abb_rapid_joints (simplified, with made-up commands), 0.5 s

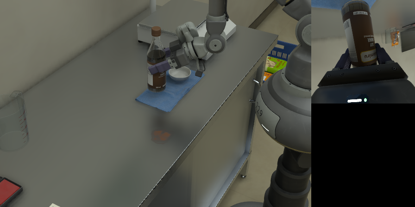R joints 49 49 5 136 -25 -67 -6, 449 -273 136, 87 -27 -42, 29 96 0, 68. Torso joints 270. Camera 733 973 925, -18 -78 -60, -97 23 -1
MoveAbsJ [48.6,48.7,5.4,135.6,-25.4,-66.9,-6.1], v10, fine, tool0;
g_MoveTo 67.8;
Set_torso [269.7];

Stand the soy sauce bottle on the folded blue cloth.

MoveAbsJ [49.3,55.3,4.2,135.3,-27.2,-72.9,-8.8], v80, fine, tool0;
g_MoveTo 57.7;
